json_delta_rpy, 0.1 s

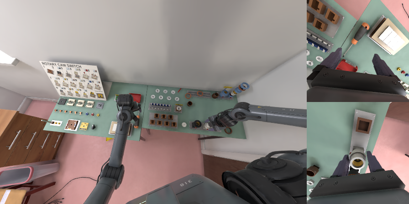R 203 -447 63, 0 0 -100, -100 7 0, 53. L 461 46 126, 0 0 -100, 0 100 0, 94. Base. Camera 215 -19 819, 37 -13 -92, -33 -94 0

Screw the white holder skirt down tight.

{"right": {"position": {"x": 0.4, "y": 0.0, "z": 0.1}, "rotation": {"roll": -0.5, "pitch": 0.2, "yaw": 3.6}, "grip": 0.39}}
